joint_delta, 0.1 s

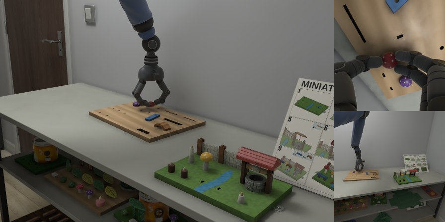R joints -41 133 3 100 -40 23 -6, 689 -642 37, 0 -1 -100, -70 72 0, 23, tips 0 -25 158, 15 20 161, -15 21 161. Torso joints 609. Base. Camera -589 -1388 475, 85 44 -30, 47 -88 2

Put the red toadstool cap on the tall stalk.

R507501498501496505499486t500508497i500492496m500492496
